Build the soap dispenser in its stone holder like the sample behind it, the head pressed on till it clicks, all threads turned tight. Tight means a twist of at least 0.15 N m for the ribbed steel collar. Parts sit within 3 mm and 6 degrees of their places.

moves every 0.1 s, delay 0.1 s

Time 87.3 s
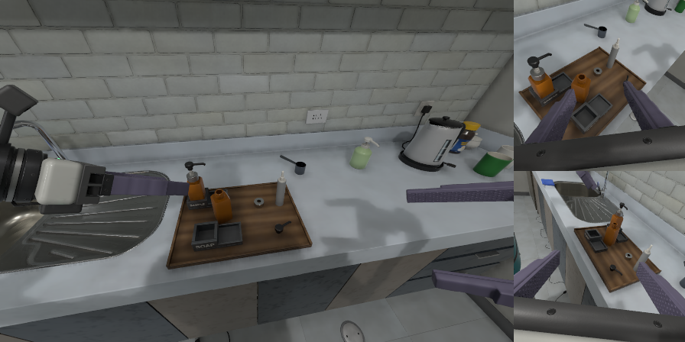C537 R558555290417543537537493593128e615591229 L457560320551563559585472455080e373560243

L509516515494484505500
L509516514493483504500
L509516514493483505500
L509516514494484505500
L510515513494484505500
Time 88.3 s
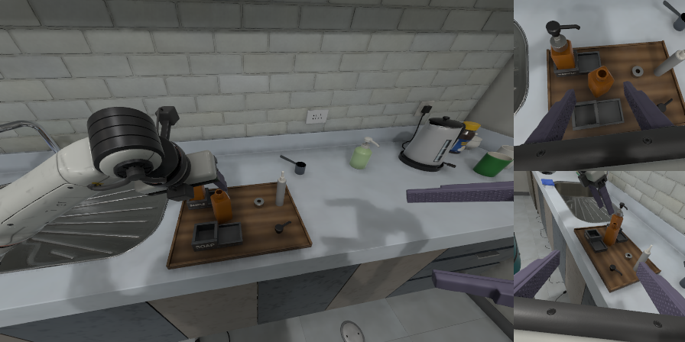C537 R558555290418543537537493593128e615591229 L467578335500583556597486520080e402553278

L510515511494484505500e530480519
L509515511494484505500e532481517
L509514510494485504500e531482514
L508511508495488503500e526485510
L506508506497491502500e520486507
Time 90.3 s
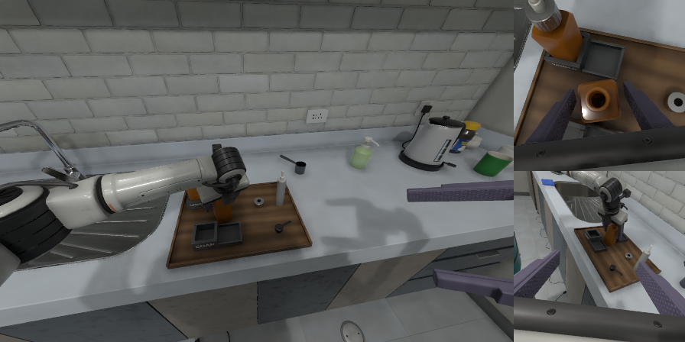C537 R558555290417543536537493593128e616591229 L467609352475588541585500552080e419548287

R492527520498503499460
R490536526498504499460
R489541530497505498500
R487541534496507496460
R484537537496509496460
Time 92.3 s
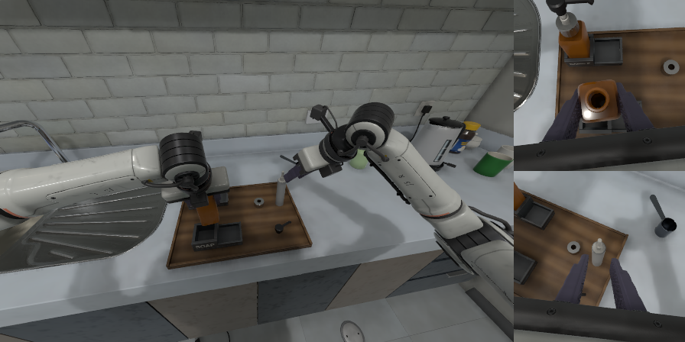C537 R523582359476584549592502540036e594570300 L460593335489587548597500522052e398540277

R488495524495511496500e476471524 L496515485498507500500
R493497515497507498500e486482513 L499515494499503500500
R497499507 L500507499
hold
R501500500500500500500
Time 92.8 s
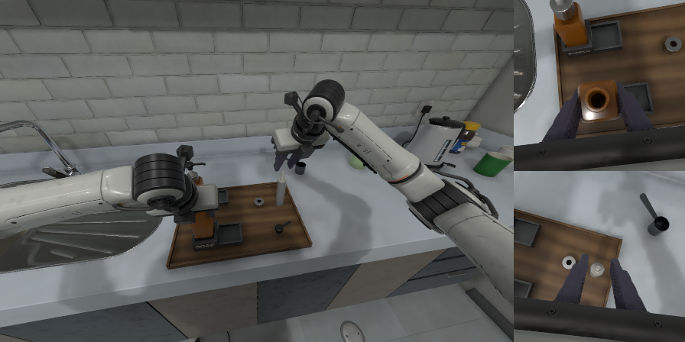C537 R519580366485587547595500530036e587561307 L459598331493588547599500516052e393543274

hold
hold
R500505500 L500501500
R500512500 L500504500
R501515500 L500509500
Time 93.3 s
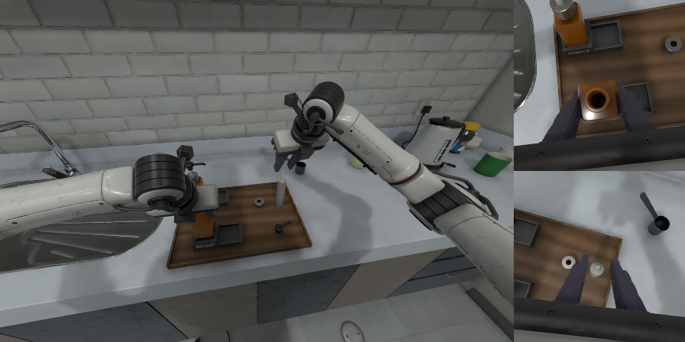C537 R519583366486587547596500530036e587563307 L459599331492588547599500516052e393544274

R500513500 L500514500
R500509500 L500518500
L500520499
R500500500 L500515500
hold
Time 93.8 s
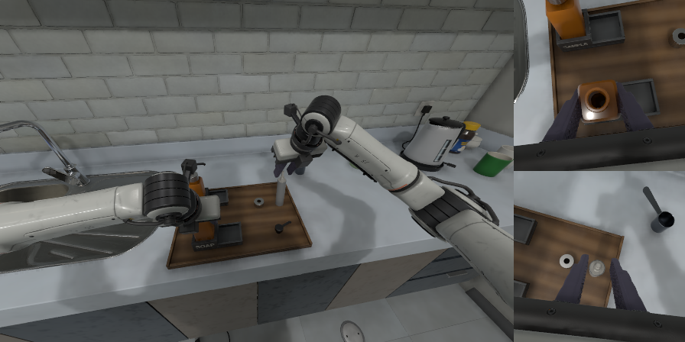C537 R520587366486587547596500530036e588565305 L459608331492588547599500516052e394548273

hold
hold
R500500500500500500470 L500500500500501500528
hold
hold
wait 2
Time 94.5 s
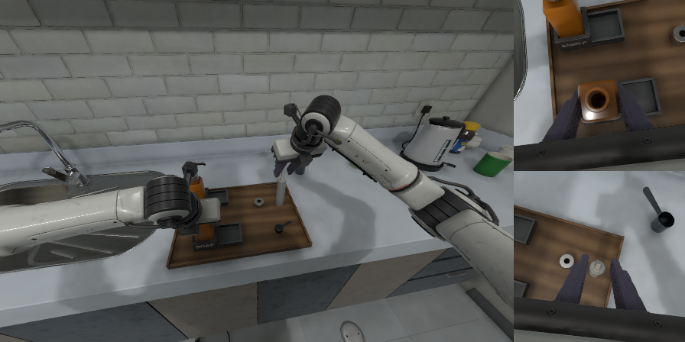C537 R520587366486587547596500530030e588564305 L459608331493588547599500515062e393548273

hold
hold
hold
R500496500500500500497 L500497498
R500483500 L501485492
R500468500e498479508 L503472486
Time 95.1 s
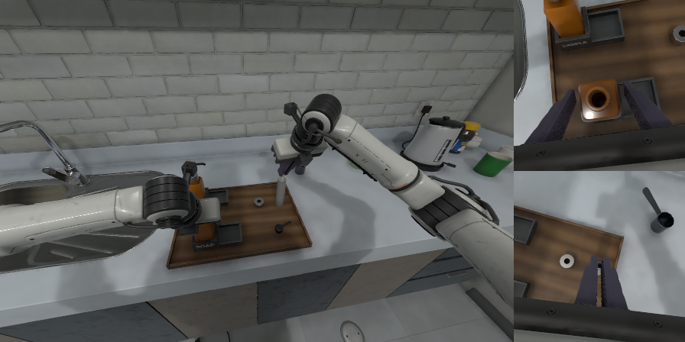C537 R520584366486587547596500530007e588563306 L459605329493588547599500515080e393547273

R500457500e501463510 L503465484
R500451500e503451509 L500463485500501500500
R500449500e502449506 L489468487500502501500
R498450498e501451502 L478474489501503501500e492492492
R492458495500499500500e498457500 L469480490501503500500e471491473
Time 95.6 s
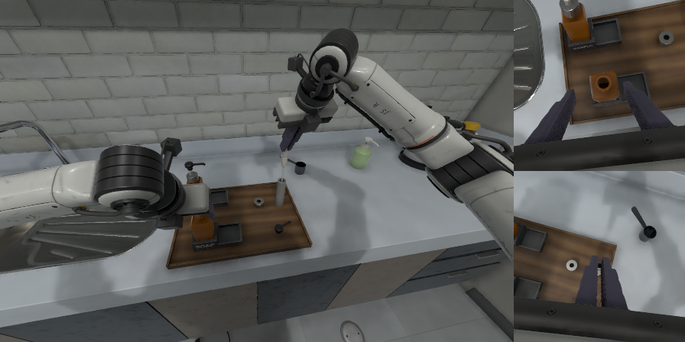C537 R519557366486587547596500530007e588538310 L455586322493587549599501512080e388539270

R485468491500498500500e494467500 L462484490501503499500
R472482483500497500500e488477502 L456485488502503499500
R463493477500496500500e483481503 L452485487502504500500
R457498474500495500500e477486505 L450485488501504501500
R456500473500495500500e473491506 L453486488501503500500
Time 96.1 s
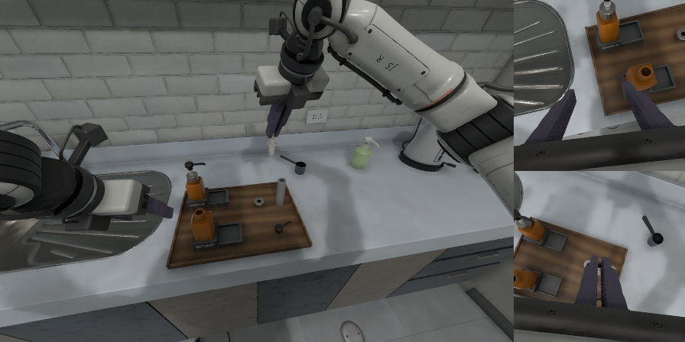C537 R503548356483587546593500536007e580525312 L431578315497586552600500505080e370536243

R456501473500495501500 L462489490501502500500
R455500473500495501500 L472492493501502501500
R455500473500495500500e469482500 L485496497
R456500473500495500500 L495500499500500500500
R457500473500495501500
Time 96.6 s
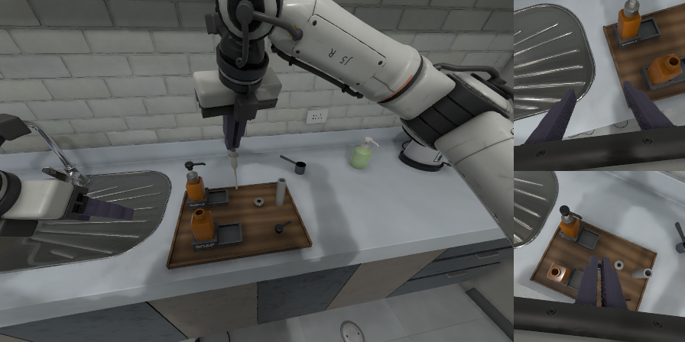C537 R478548340479587544590499544007e562518313 L418574312499585553600500502080e365537228

R457501473500495501500
R461501476500496500500
R468503480500497500500
R480511488
R491516494500499501500
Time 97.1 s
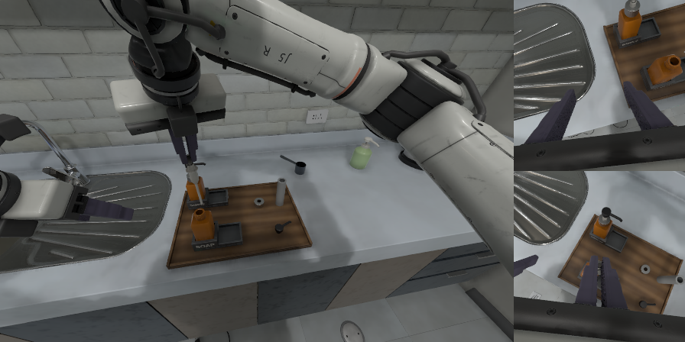C537 R460551329476587543587499549007e546516311 L418574312499585553600500502080e365537228

R497511498
hold
hold
R500513500
R500528501499499500500
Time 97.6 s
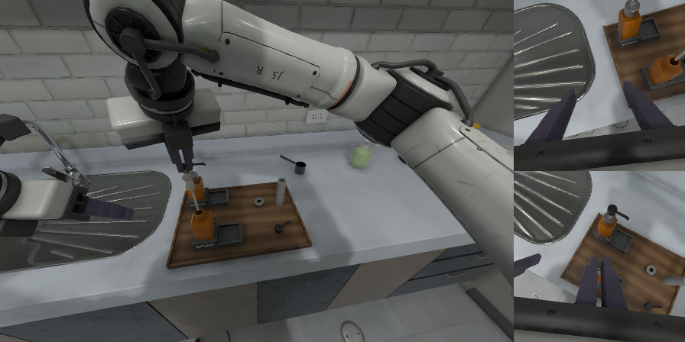C537 R459556328475587543587500550007e546519312 L418574312499585553600500502080e365537228

R501539501
R501544500500500500500
R500542499
R500536500
R500528500
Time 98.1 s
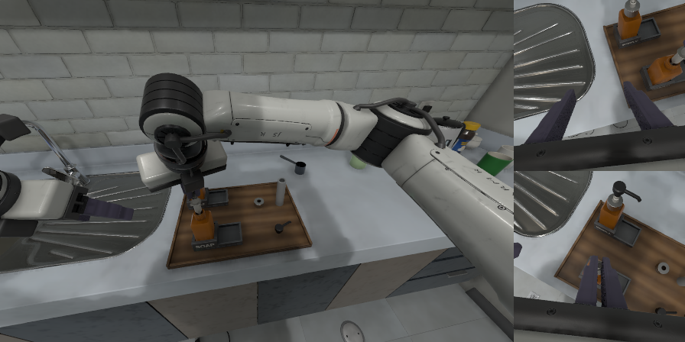C537 R459578328475587542586500550007e549530315 L418574312499585553600500502080e365537228

R500521500
R500511500
R500503500
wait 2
R500500500500500500540
R500500500500500500540
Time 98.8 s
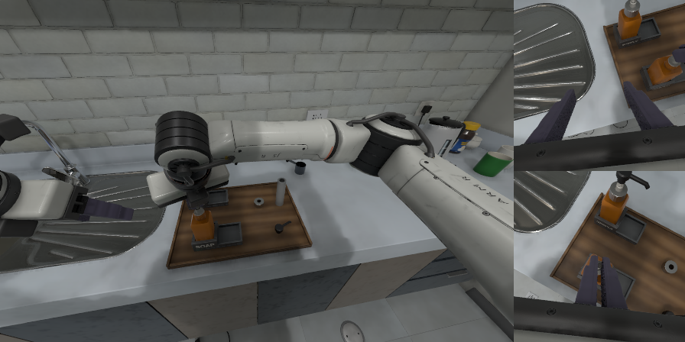C537 R459583328475587542586500550007e549533315 L418574312499585553600500502080e365537228

R500500500500500500540
R500500500500500500528
hold
hold
R501493499
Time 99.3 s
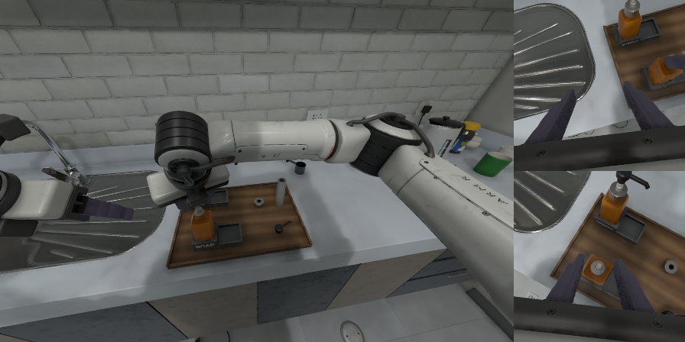C537 R459583328475587542586500550049e549533315 L418574312499585553600500502080e365537228

R503480497
R509477498
R517485503500501500500
R527498510500502500500
R535509517500502500500
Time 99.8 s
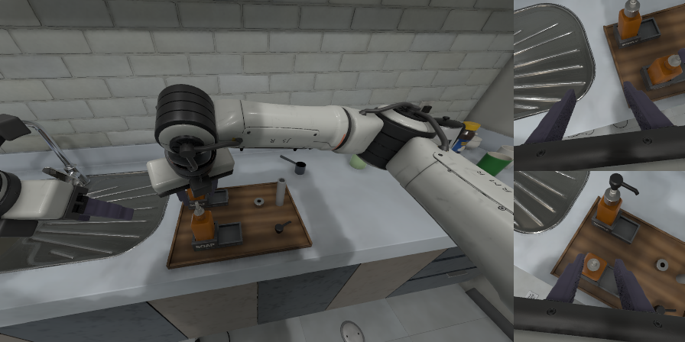C537 R465576329475587543587500550049e556530315 L418574312499585553600500502080e365537228

R538519522500502500500
R536525526500502500500
R532529528500502500500
R528533529500502499500
R525535530500502499500
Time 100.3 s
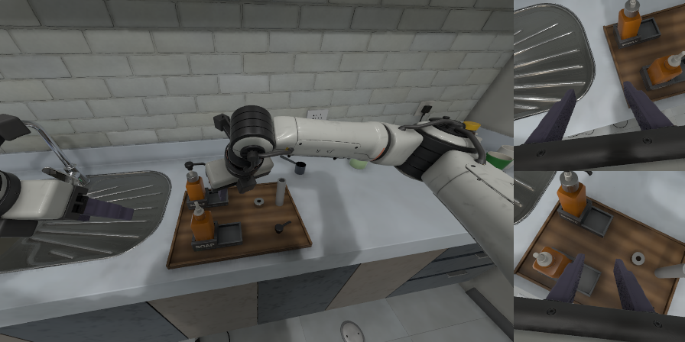C537 R484588342477587543589501546049e575539314 L418574312499585553600500502080e365537228

R523536531500502500500
R522535531501502500500e519513494
R522535530
R519531526500501500500
R515525521500501500500
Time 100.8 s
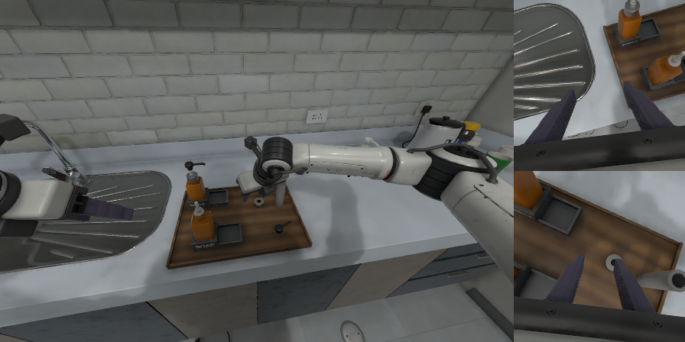C537 R496608359479587544590500544049e584548311 L418574312499585553600500502080e365537228

R510516514501501500500
R504506506
hold
hold
hold
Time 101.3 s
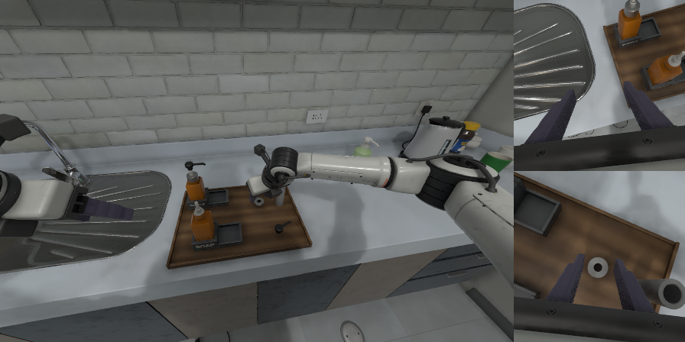C537 R500613364479587545590500543049e585550310 L418574312499585553600500502080e365537228

hold
R499499499
hold
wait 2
R500508500
R500515500
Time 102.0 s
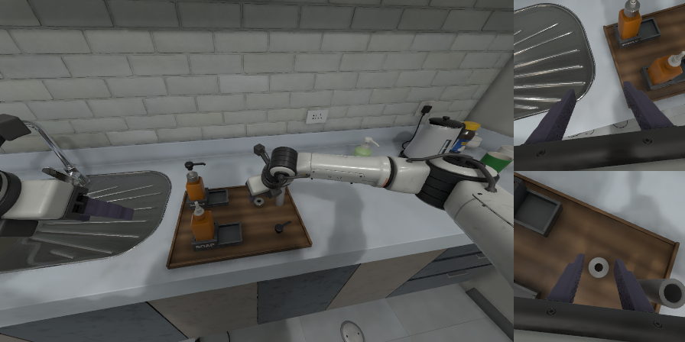C537 R499614364479587545590500543049e585550311 L418574312499585553600500502080e365537228

R501516500
R501512500
R500507500
hold
hold
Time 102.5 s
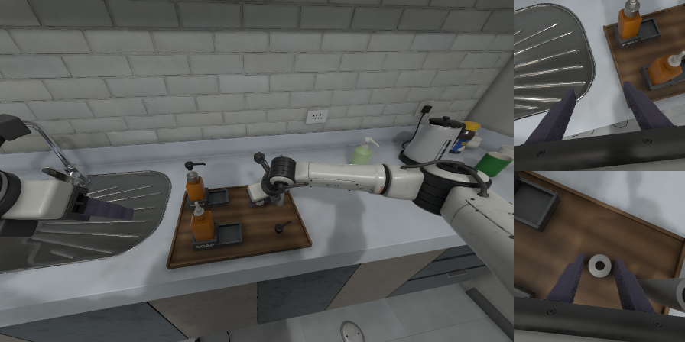C537 R499620364479587545590500543049e585553310 L418574312499585553600500502080e365537228

hold
hold
hold
R501500501
hold
hold
hold
R500500500500500500483
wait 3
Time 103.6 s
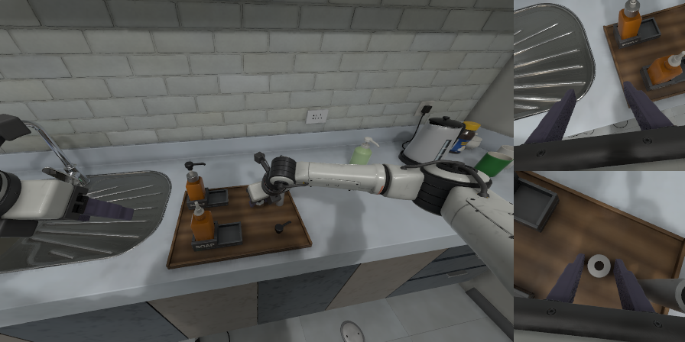C537 R500620364479587545590500543037e585553310 L418574312499585553600500502080e365537228

R500500500500500500494
hold
R500493499
R499480498
R493469494500498500500
R484466487500494500500
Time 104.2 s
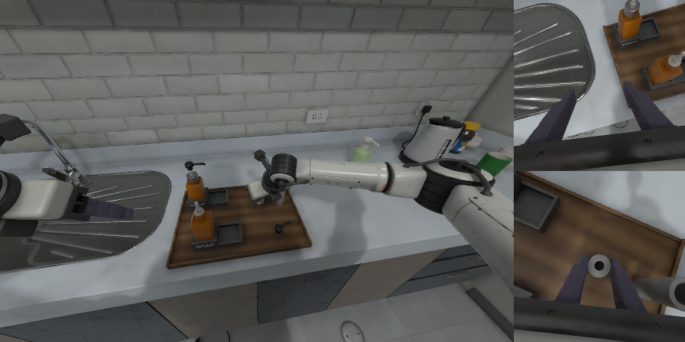C537 R499614363479587545590500543036e585550311 L418574312499585553600500502080e365537228

R477466481500491500500
R473464477499490500500e487480506
R471464475499489500500
R469466473500489500500
R468468473500489500500
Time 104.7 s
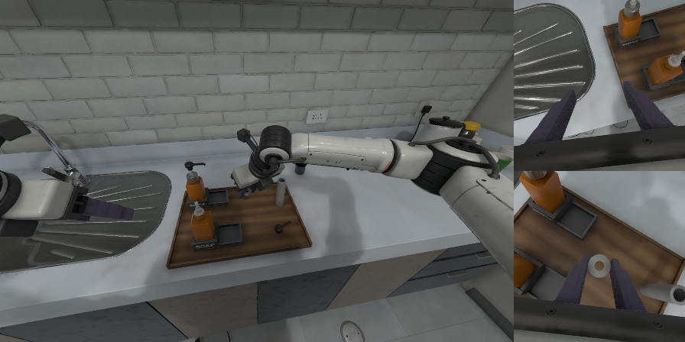C537 R486595351471587540581500559036e578540313 L418575312499585553600500502080e365537228

R468468472500488500500
R467470471500487500500
R466472471500487500500
R467475472500488500500
R471479474500489501500
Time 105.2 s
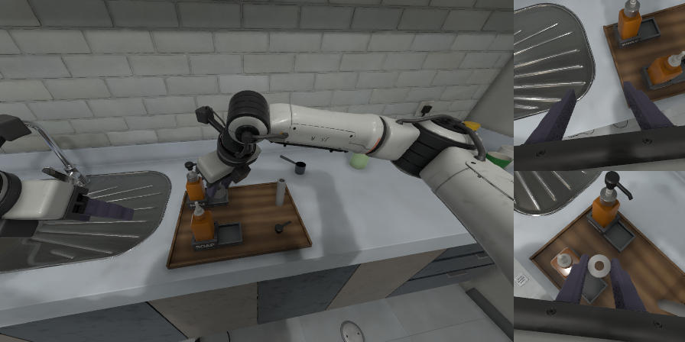C537 R467578335463587533565499576036e565532315 L418575312499585553600500502080e365537228

R478490480500492501500
R486505488500495500500
R493511494499497500500
hold
hold
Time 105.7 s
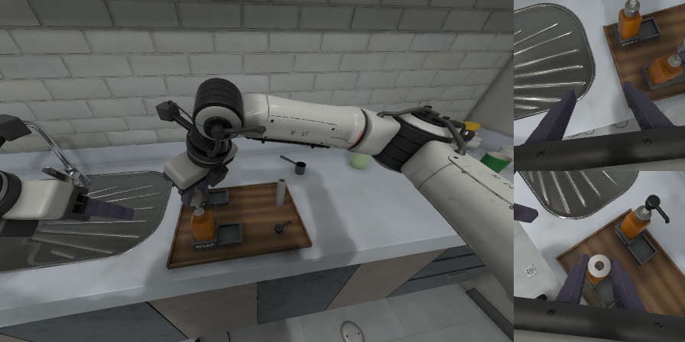C537 R459577328459587528556500583036e560532316 L418575312499585553600500502080e365537228

hold
hold
R500510501
R500519501
R500523500
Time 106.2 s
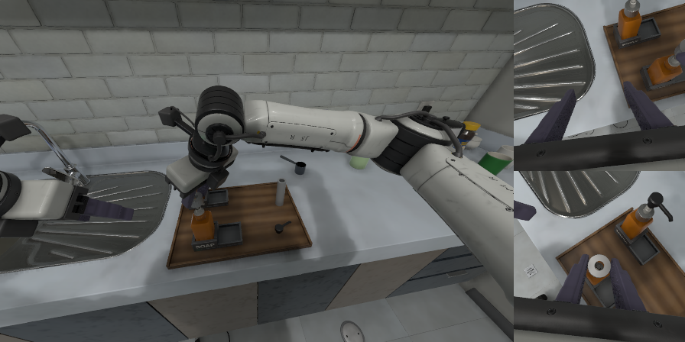C537 R459581328459587528556500583036e560535316 L418575312499585553600500502080e365537228

R500523500
R500520500
R500514500
R500508500
hold
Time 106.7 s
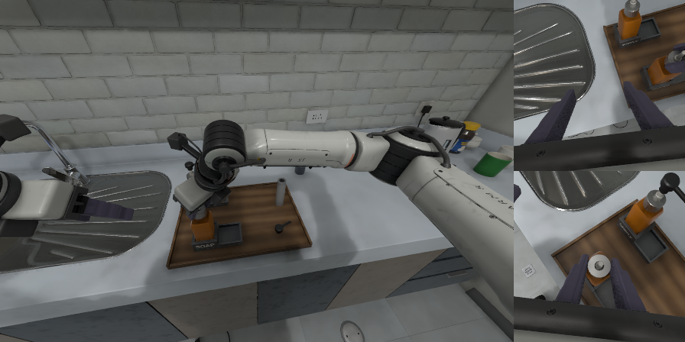C537 R459590328459587528556500583036e561540316 L418575312499585553600500502080e365537228

hold
R500501500500500500540 L500500501500500500471
R500501500500500500540
R500501500500500500540 L500500500
R500501500500500500540
R500501500500500500540
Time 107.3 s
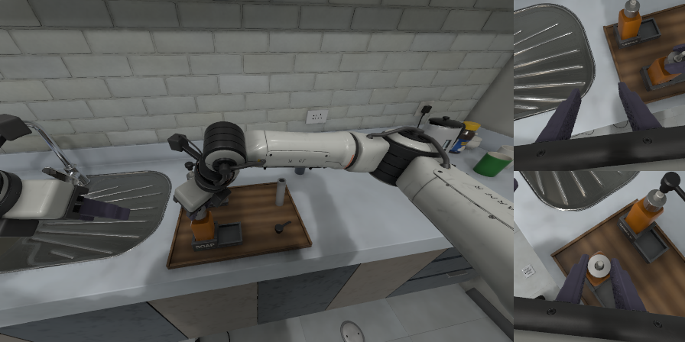C537 R459590328459587528556500583050e561540316 L418575312499585553600500502051e365537228

R500500500500500500525
hold
hold
hold
hold
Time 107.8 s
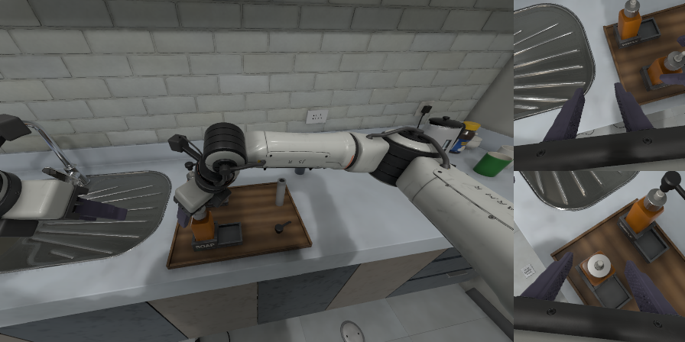C537 R459590328459587528556500583086e561540316 L418575312499585553600500502051e365537228

R501492499 L504499502498498499500
R504478498500499500500 L510498504496493498500
R508476498500496500500 L517497506494490497500
R511485500500490501500 L522496508492488496500
R513497502500485501500 L524495509491486496500
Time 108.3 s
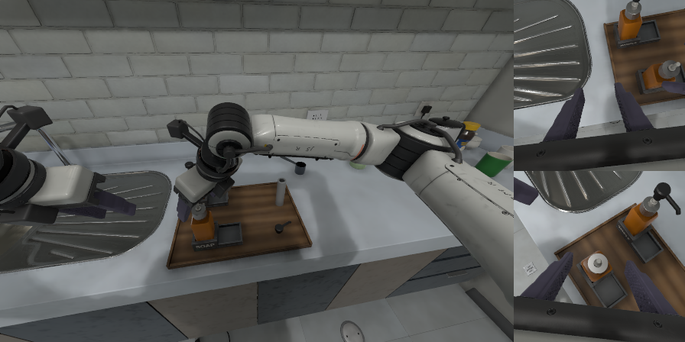C537 R462582327457587525550500587086e565537316 L425573315496589545599496516051e369535242

R514507503500483501500 L524496509491485496500
R514514502500482502500e525511496 L524498509492486496500
R514519502500482502500 L524499509492486496500
R515525502500482501500 L524500508491486496500
R515531503500482501500 L525502508491486496500e524489526
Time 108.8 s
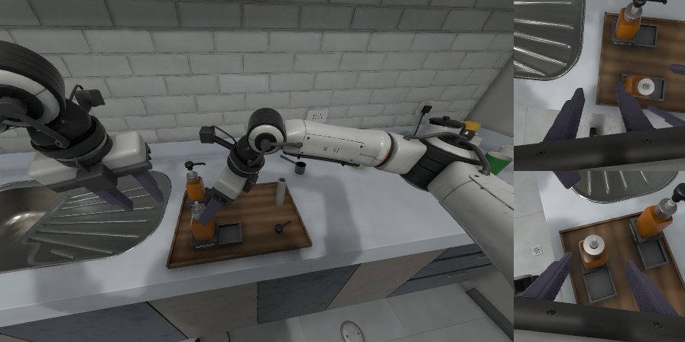C537 R470590328448585509518501598086e578544313 L438572319493596527590494544051e382530263

R515536503500482501500 L525505509492486496500e524485522
R515540502501482501500 L524506509492486496500e524488520
R514538502501484502500 L524507509492486495500
R511531502500487501500 L525508509492486495500
R507520501500491500500 L524509508492486496500
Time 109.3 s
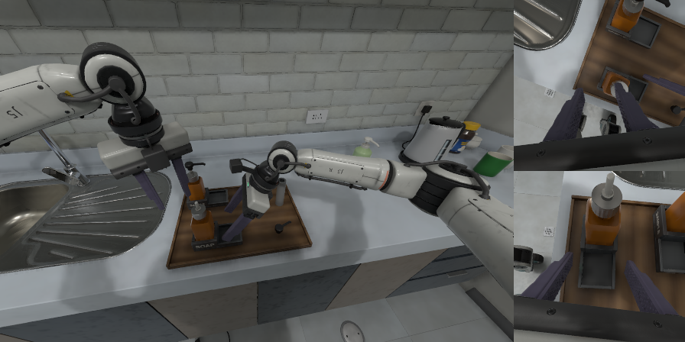C537 R477610330446584493487500599086e584555310 L452575324496599509574497568051e396526275

R503509500 L523511507493487496500
L517515506495490497500
L509520503497495498500
L504518502
L501509501
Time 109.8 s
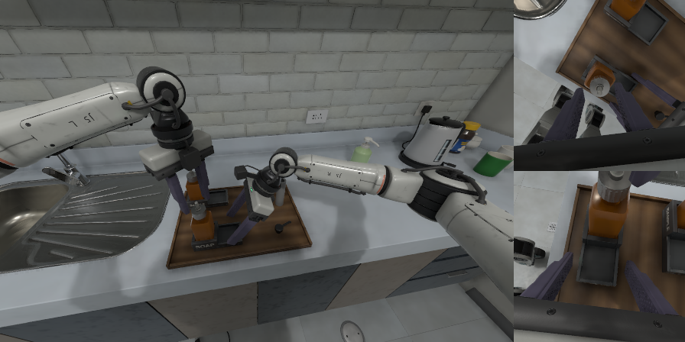C537 R478612330446584491484500599086e585557309 L460584327500600500562500578051e403530280

hold
hold
R500506500 L499507500500496500500
R500513500 L499514500500492500500
R501515500 L500516500500491500500
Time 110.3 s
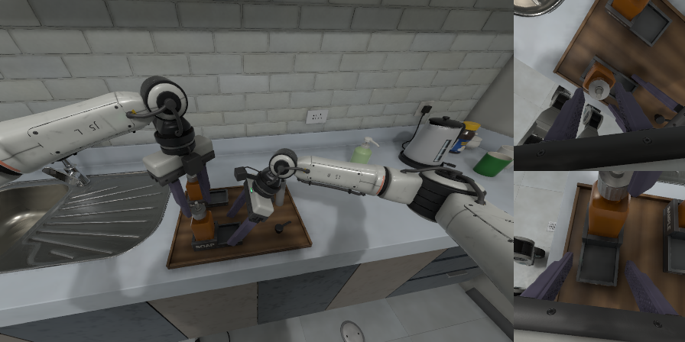C537 R478615330446584491484500599086e584558309 L460587327500600500558500582051e403532280

R501513500 L500514500500492500500
R501508499 L500509500500495500500
hold
hold
hold
R500500500500500500481 L500499500500500500482
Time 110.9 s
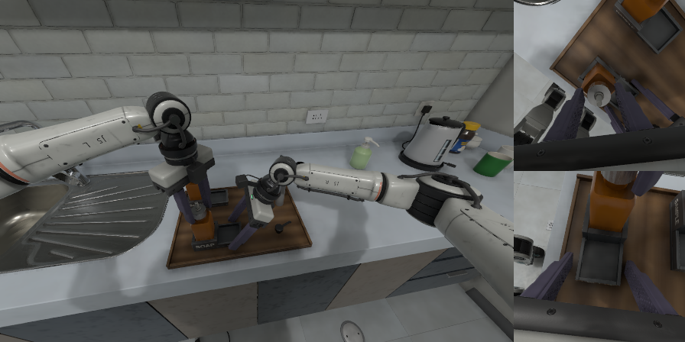C537 R478618330446584491484500599086e585559309 L460591327500600500551500586051e402534280

hold
L500500500
hold
hold
hold
L500500500500512500494
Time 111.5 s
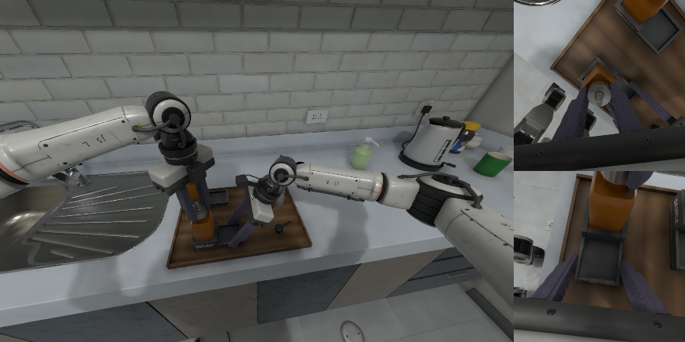C537 R478619330446584491484500599071e585559309 L460591327500600500551500586036e402534280

R500500500500500500494 L500500500500534500500
L500500500500548500500
L500500500500553500500
L500501500500554500500
L500501500500553500500
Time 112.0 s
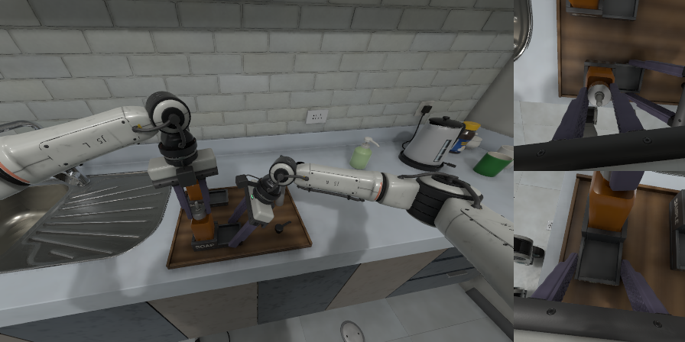C537 R478619330446584491484500599071e585559309 L460591327500600500598500518036e402535280

L500501500500553500500
L500501500500554500500
L500500500500554500500
L500500501500553500500
L500501501500553500500
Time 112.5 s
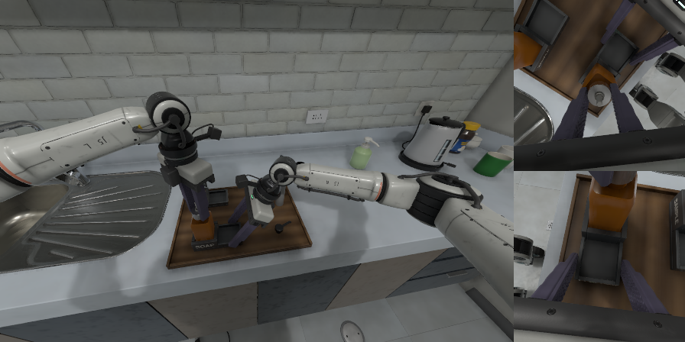C537 R478619330446584491484500599071e585559309 L460591327500600500567500426036e403535280

L500501500500554500500
L500501500501554500500
L500501500501553500500
L500500501500553500500
L500500501500554500500
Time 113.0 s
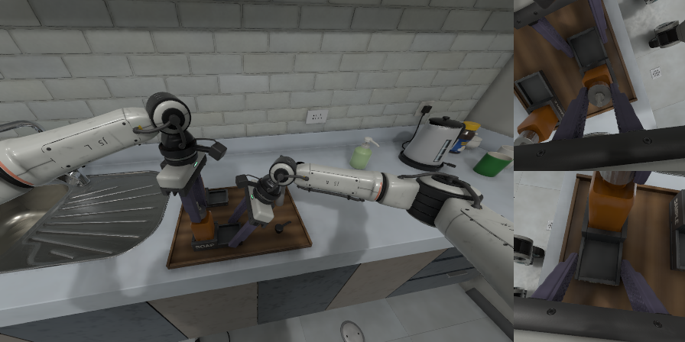C537 R478619330446584491484500599071e585559309 L460592327500600500472500404036e403536280

L500501501501554500500
L500501501501553500500
L500500501500553500500
L500501501500554500500
L500501500501554500500
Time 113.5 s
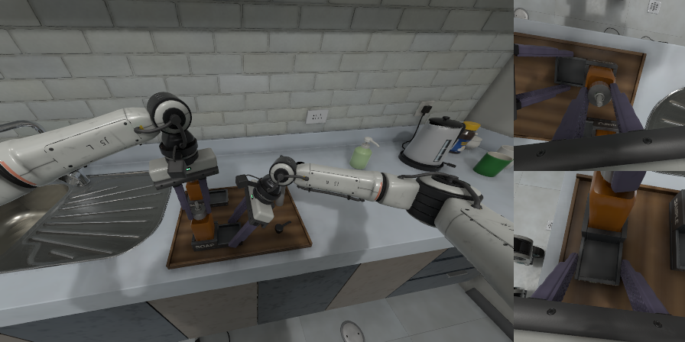C537 R478619330446584491484500599071e585559309 L460592327500600499403500475036e403536280

L500501500501553500500
L500501501500553500500
L500501501500554500500
L500501500500542500500
L500500500500519500500
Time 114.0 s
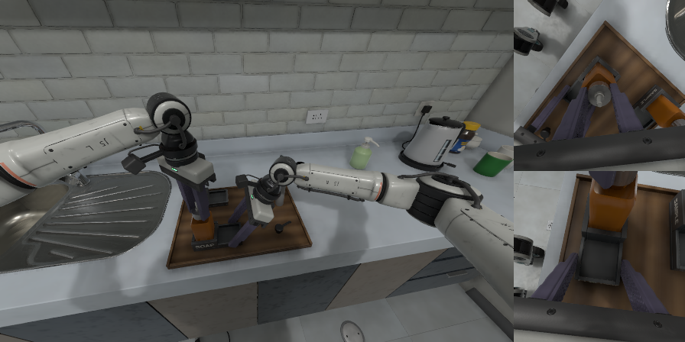C537 R478619330446584491484500599071e585559309 L460592327500600500423500564036e403537280

L500500500500505500500
hold
hold
L500500500500499500513
hold
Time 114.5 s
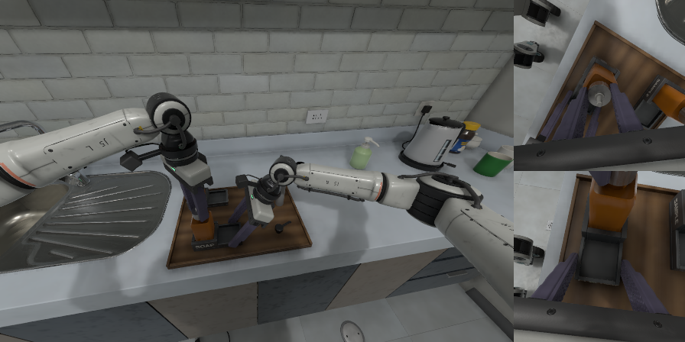C537 R478619330446584491484500599071e585559309 L460592327500600500426500567036e403537280

hold
hold
hold
hold
L500500500500489500500
L500500500500468500500
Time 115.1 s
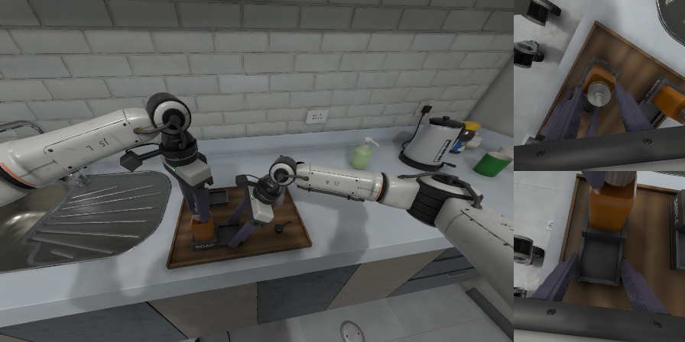C537 R478619330446584491484500599071e585559309 L460592327500600500421500562049e403537280

L500500500500453500500
L500500500500449500500
L500500500500449500500
L500500500500449500500
L500500500500449500500
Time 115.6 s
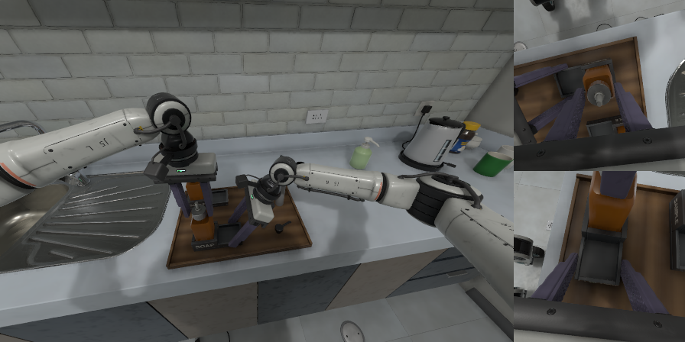C537 R478619330446584491484500599071e585559309 L460592327500600500404500473049e403537280

L500500500500449500500
L500500500500449500500e500496500
L500500500500449500500
L500500500500449500500
L500500500500449500500
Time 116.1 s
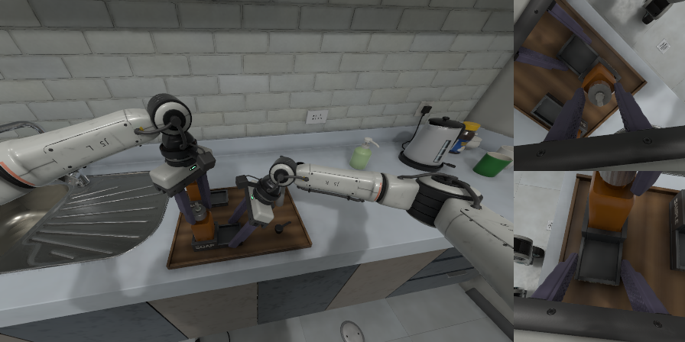C537 R478619330446584491484500599071e585560309 L460592327500600500469500405049e403536280

L500500500500449500500
L500500500500449500500
L500500500500449500500
L500500500500449500500
L500500500501448500500
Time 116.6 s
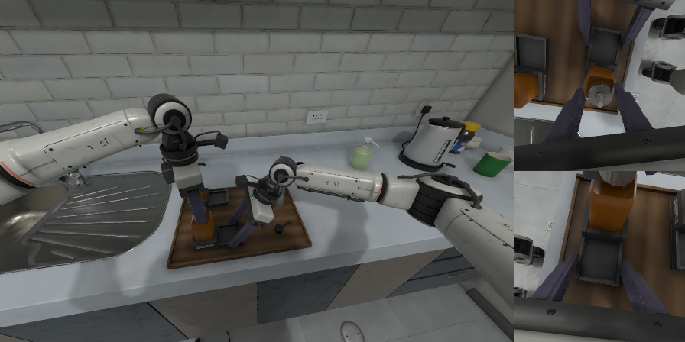C537 R478619330446584491484500599071e585560309 L460592327500600499561500421049e403536280

L500500500501448500500
L500500500500449500500
L500500500500449500500
L500500500500449500500
L500500500500449500500
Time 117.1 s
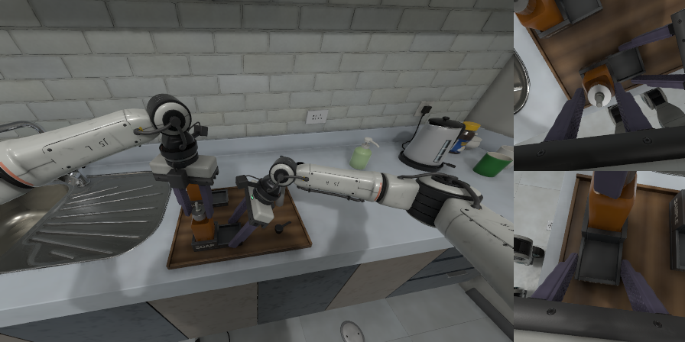C537 R478619330446584491484500599071e585560309 L460592327500600500600500508049e402536280

L500500500500461500500
L500500500500482500500
L500500500500495500500
hold
hold
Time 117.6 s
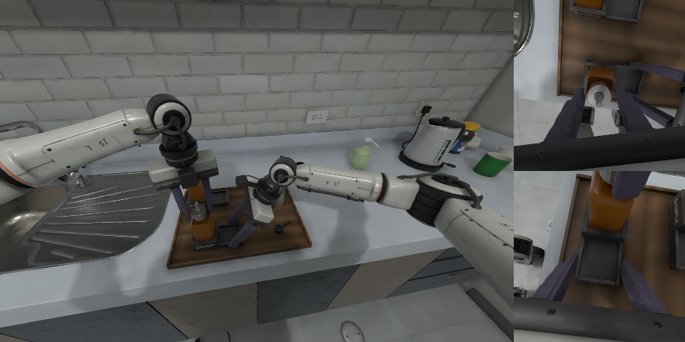C537 R478619330446584491484500599071e585560309 L460592327500600500590500543049e402536280

L500500500500501500483
hold
hold
hold
hold
hold
